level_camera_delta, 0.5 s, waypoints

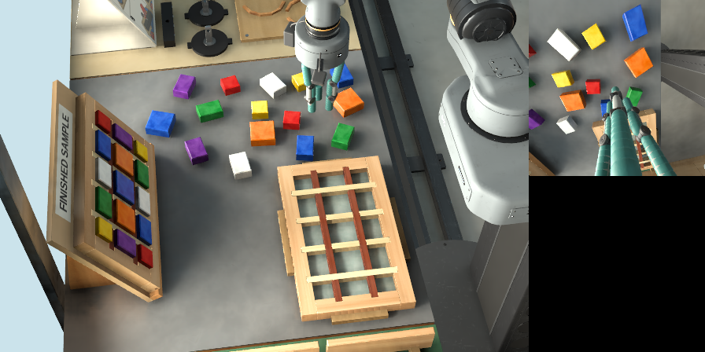R 81 1271 1141, 1 100 -1, 80 0 60, 24. Base. Camera 1351, -2 80 60, 100 2 0

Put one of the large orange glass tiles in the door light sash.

R500500499499500501500 B500417501
